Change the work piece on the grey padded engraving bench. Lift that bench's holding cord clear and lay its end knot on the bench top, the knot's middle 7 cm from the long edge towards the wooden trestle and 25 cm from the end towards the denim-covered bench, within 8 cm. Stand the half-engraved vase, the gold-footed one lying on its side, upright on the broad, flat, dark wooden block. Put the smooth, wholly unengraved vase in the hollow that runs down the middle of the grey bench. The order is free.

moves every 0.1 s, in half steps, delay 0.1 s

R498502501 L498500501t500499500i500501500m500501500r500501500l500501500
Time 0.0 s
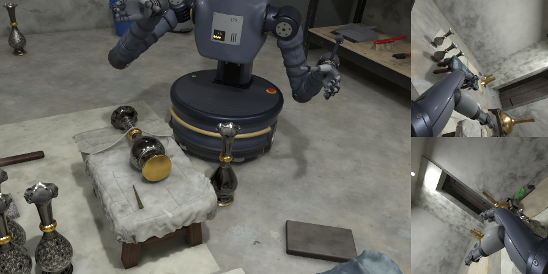C532 R452576555529489405404492472096t515488623i521606624m504606625r487607622l472604602e421649635 L593621545418489444445486582096t515512623i521394624m504394625r487393622l472396602e616681648

R492506503 L492502499502500499500t500491501i500509501m500509500r500509500l500507504
R484512505503498500500 L482506496503502495500t500488501i500513501m500512500r500512500l500508504
R469524512508494501500 L462510494506506488500t500485501i500513501m500512500r500512500
R450538521514490502500 L441514493509508483500t500487500i500512500m500512500r500512500l501507503
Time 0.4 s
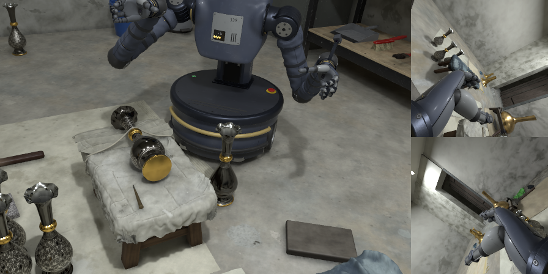C532 R449579556531492405405492470096t515488623i521606624m504606625r487607622l472604602e418649640 L588622544417494445446486583078t515499624i521408626m504406625r487405622l472403606e616681646

R434550529517488502500e447496597 L419520490513512477500t500488500i500511500m500512500r500512500l500508503
R425558533520486502500e441486622 L405526483515514473500t500489500i500510500m500512500r500512500l500511502
R419562536522484503500e447474633 L400528482515516470500t500495500i500504500m500505500r500505500
R416564535522484503500e456460636 L400526489517516469500t500497500i500504500m500505500r500505500l500505500
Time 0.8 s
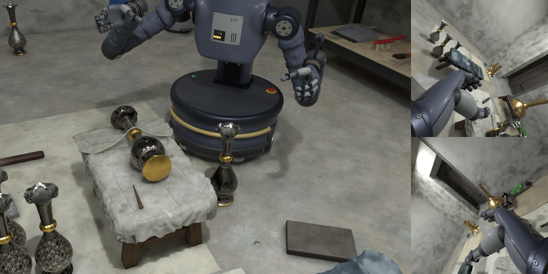C532 R433592564541506409409496459096t515488623i521606624m504606625r487607622l472604602e406647667 L568628542412516455453488587051t515486624i521420626m504419625r488419622l473415609e618680633

R419562536522484503500 L403526500513516472500t500502500i500501500m500501500l500505500
R419562536522486503500 L408528509509518475500t500493499i500506499m500503499
R419562536522486503500 L414532516507520479500t500498500i500502500m500502500
R420564534525484503500e496452576 L417534524502522483500t500491499i500505499m500503499
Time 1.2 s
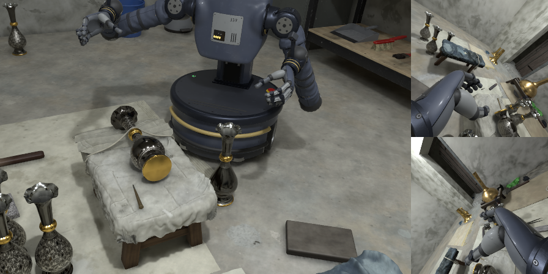C532 R414607573552524418415502447096t515488623i521606624m504606625r487607622l472604602e401635695 L546636545412537470464489593044t515482624i521424625m504422625r488422622l473420609e616678620

R420564534525484503500 L421534536497526487500t500501500i500498500m500501500
R417564534522484503500 L426536545493528491500i500498500
R419564533522484503500 L431538554489532493500m500499501
R422564533522484503500 L435540563486534495500
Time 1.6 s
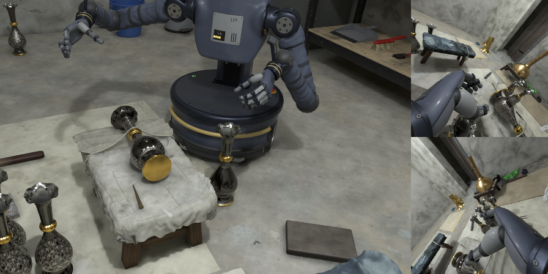C532 R398620580560537429421510439096t515488623i521606624m504606625r487607622l472604602e402633703 L532643554410542486482496598045t515483624i521423625m504423625r488422622l473420609e614679623

R422562533522484503500 L440540570484536500500
R420564534524484504500 L444538577481538502500e539490550
R425560531521486504500 L443538580481538502500e544486540
R436552525518488504500 L443538580482538504500e536484523
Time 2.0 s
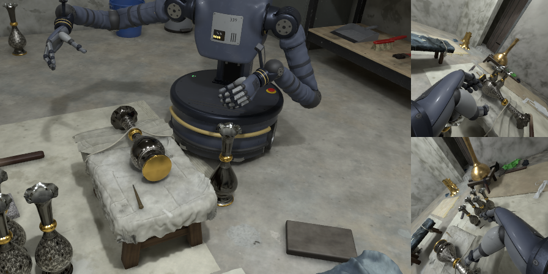C532 R382633588566549443428519433096t515488623i521606624m504606625r487607622l472604602e401631701 L518651572409541505511510599045t515483624i521423625m504422626r488422622l473420609e621678633

R451540518515490503500 L444540574482538504500e531484507
R469526509510494503500 L445542573484536502500e525484490
R484514502 L448546566487534503500e517486479
R493510501503500500500 L450550559490532503500
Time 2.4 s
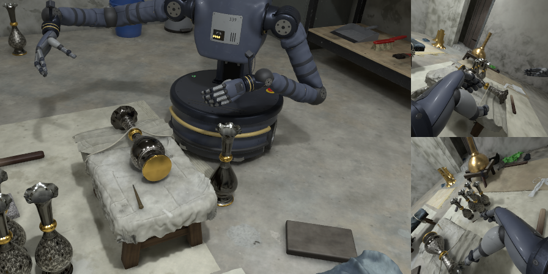C532 R374639592569553450432523431096t515488623i521606624m504606625r487607622l472604602e399627699 L506660590412541525536523590045t515483624i521423625m504422626r488422622l473420609e625676632

L455558550494526502500
L460564539500522500500
L464568528504518499500
L471576518507514499500
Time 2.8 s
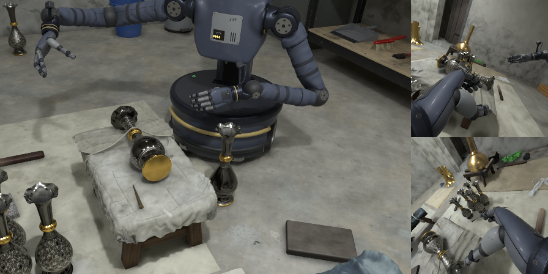C532 R374640592568554451432524431096t515488623i521606624m504606625r487607622l472604602e399627699 L497674600418541539551524582045t515483624i521423625m504422626r488422622l473420609e624675625

L478584507512508499500
L483590498519504498500
L487594490523502497500
L491600479526498497500
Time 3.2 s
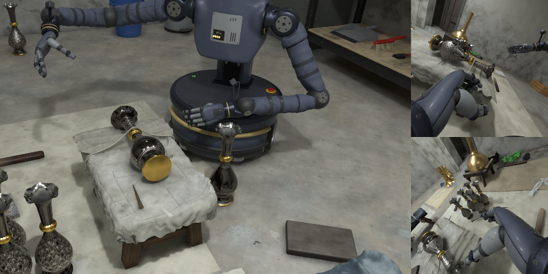C532 R374640592568554451432524431096t515488623i521606624m504606625r487607622l472604602e399627699 L493693601420536548555513582045t515483624i521423625m504422626r488422622l473420609e622672614

L493604475529494495500
L495608471531492494500
L497602474526494495500
L500590474523496494500
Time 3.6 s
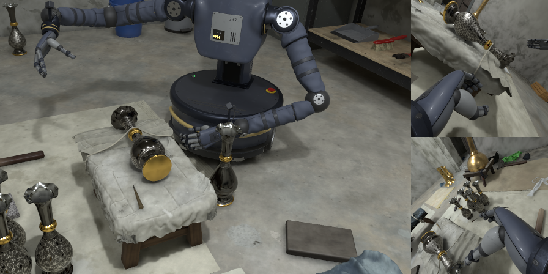C532 R374640592568554451432524431096t515488623i521606624m504606625r487607622l472604602e399627699 L492715595418527551551493586045t515483624i521423625m504422626r488422622l473420609e613665594

L498568484519498495500
L497544490510498497500
L499524496506498498500
hold
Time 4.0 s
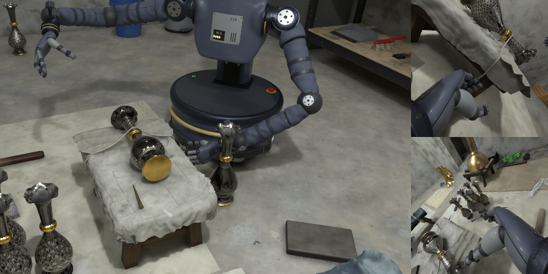C532 R374639592568554451432524431096t515488623i521606624m504606625r487607622l472604602e399627699 L492725592418523552549484585045t515483624i521423625m504422626r488422622l473420609e606665590

L500504500
hold
hold
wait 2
R498506497 L498504501
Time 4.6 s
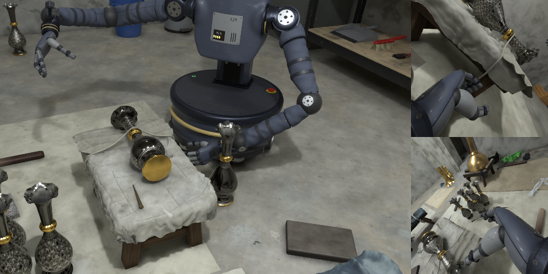C532 R374640592568554451432524431096t515488623i521606624m504606625r487607622l472604602e399627699 L492725592418524552549483585045t515483624i521423625m504422626r488422622l473420609e606665590

hold
hold
hold
hold
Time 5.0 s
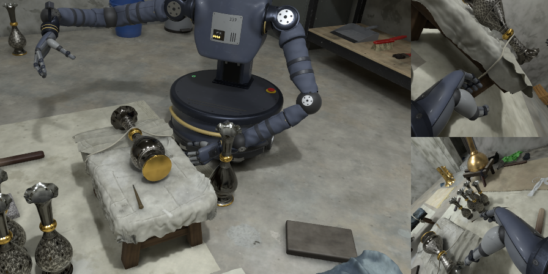C532 R374640592568554451432524431096t515488623i521606624m504606625r487607622l472604602e399627698 L492726592418524552549483585045t515483624i521423625m504422626r488422622l473420609e606665590

L498504497501498502500
L494506492501496504500
L489508486502490506500
L484512482505486509500
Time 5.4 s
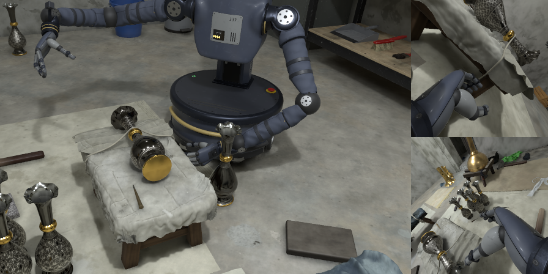C532 R374640592568554451432524431096t515488623i521606624m504606625r487607622l472604602e399627698 L490726591415521549546484587045t515483624i521423625m504422626r488422622l473420609e604667591

L478516479505482513500
L473516475507480515500
L473514475505480513500
L472512477504482512500
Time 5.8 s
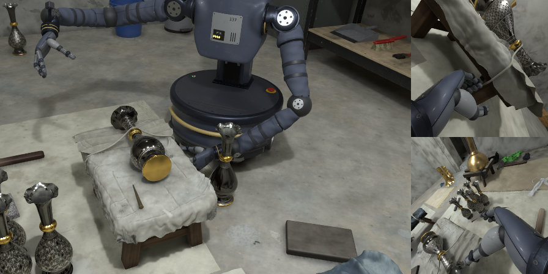C532 R374640592568554451432524431096t515488623i521606624m504606625r487607622l472604602e399627698 L485728585408509537536484592045t515483624i521423625m504422626r488422622l473420609e597672596

L470508478503486510500
L470506481502488509500
L470502485501492507500
L473502491499496506500
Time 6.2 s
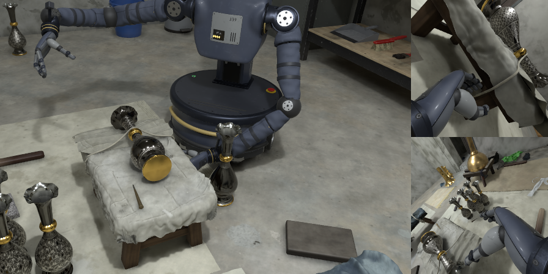C532 R374640592568554451432524431096t515488623i521606624m504606625r487607622l472604602e399627698 L478729581404501529529485595045t515483624i521423625m504422626r488422622l473420609e588676599

L480502500500500503500
L486502511500504503500
L490500520500508503500
L494500525500512503500
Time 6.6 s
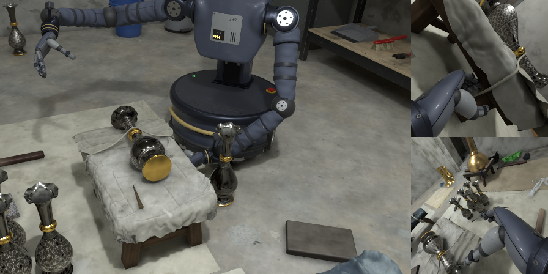C532 R374640592568554451432524431096t515488623i521606624m504606625r487607622l472604602e399627698 L475729583405499532532486594046t515483624i521422625m504422626r488422622l473420609e585676599

L501500527501514502500
L503500526504514502500
L504502525506512501500i501502501
L504502522504510499500
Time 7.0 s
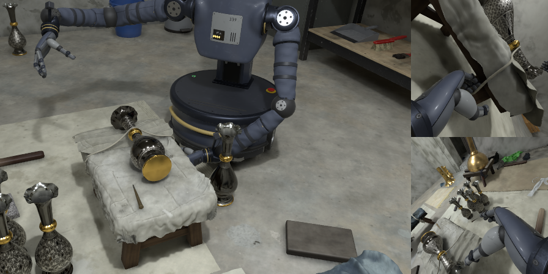C532 R374640592568554451432524431096t515488623i521606624m504606625r487607622l472604602e399627698 L475728590409497542542484590045t515483624i521423626m504422626r488422622l473420609e585675598

L504504515503508500500
L501502507503506500500i500500499
L501502504
hold
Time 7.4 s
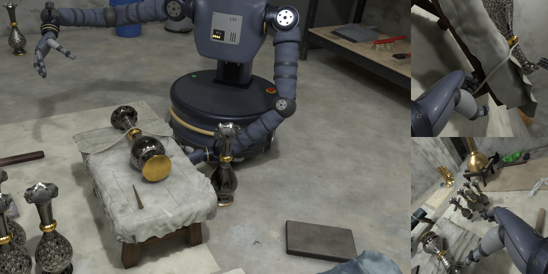C532 R374640592568554451432524431096t515488623i521606624m504606625r487607622l472604602e399627698 L476728592411496545545483588045t515483624i521423625m504422626r488422622l473420609e585674596

hold
hold
Li500508501m500510500
Li501515497m500515496
Li501516496m500516494
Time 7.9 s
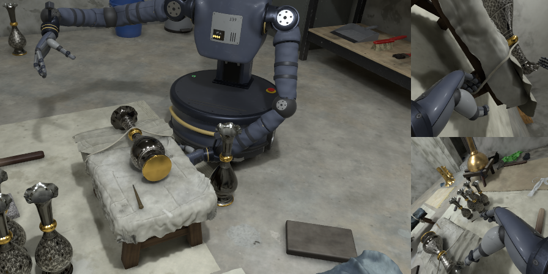C532 R374640592568554451432524431096t515488623i521606624m504606625r487607622l472604602e399627698 L476728592411496545545483588037t515483624i522431625m504431625r488422622l473420609e585674597

Li500516495m501515493
Li499515493m501514492
Li498514493m501513491
Li498514492m500512491
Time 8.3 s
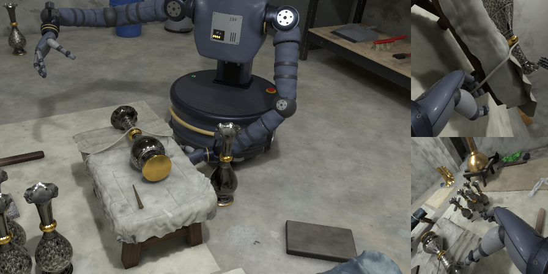C532 R374640592568554451432524431096t515488623i521606624m504606625r487607622l472604602e399627698 L476728592411496545545483588017t515483624i521452616m505450614r488422622l473420609e585674597

Li499513491m500511490
Li498512490m500510489
Li499508492m500510489
Li499504493m500508488
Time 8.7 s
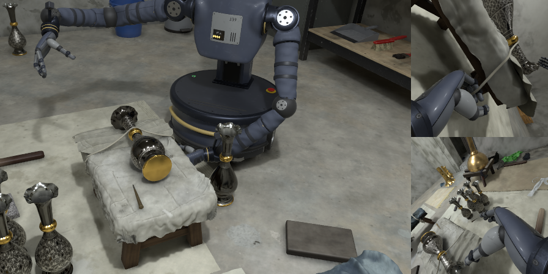C532 R374640592568554451432524431096t515488623i521606624m504606625r487607622l472604602e399627698 L476728592411496545545483588002t515483624i519467605m505464600r488422622l473420609e585674597

Li500502495m500507488
Li500501495m500504490
Li500501495m500502492
Li500501495m500500494
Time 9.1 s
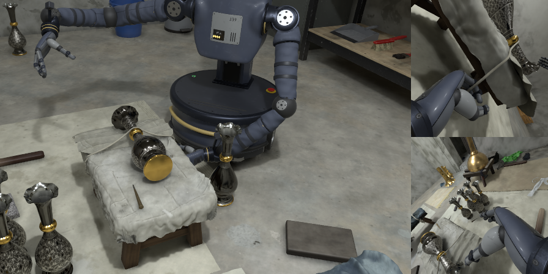C532 R374640592568554451432524431096t515488623i521606624m504606625r487607622l472604602e399627698 L476728592411496545545483588000t515483624i519469598m505471586r488422622l473420609e585674597

Li500501495m500499495
Li500501495m500498495
L503502500500502497500i500500495m500498495
L507500499501502494500i500500495m500498495
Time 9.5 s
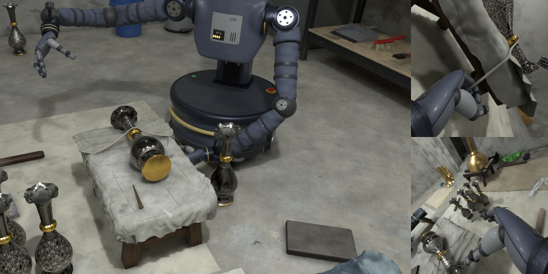C532 R374640592568554451432524431096t515488623i521606624m504606625r487607622l472604602e399627698 L476728592411497545545482587000t515483624i519470591m505469579r488422622l473420609e586674596

L514498499500504490500i500500496m500498496
L521496501502506486500i500499495m500498496
L528492503502508480500m500497496
L534490504504508476500i500499495m500497496
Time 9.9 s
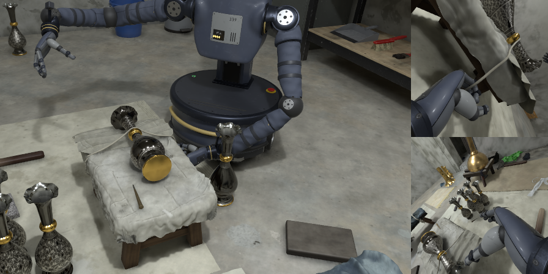C532 R374640592568554451432524431096t515488623i521606624m504606625r487607622l472604602e399627698 L481727592413506549546477585000t515483624i519470584m505466574r488422622l473420609e594670593

L535488506503510475500i500499496m500498497
L532486505500510477500i500499495
L528480506497508480500i500499495
L525474509494508482500i501498496
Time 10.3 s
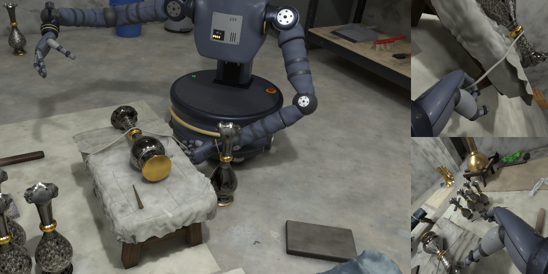C532 R374640592568554451432524431096t515488623i521606624m504606625r487607622l472604602e399627698 L489723594419523555547468582002t515483624i519468577m505464571r488422622l473420609e606666591

L520466512492508486500i501498496
L515460513489506489500i500498496
L514456512485506491500i500498496
L510450510482504494500i500498496
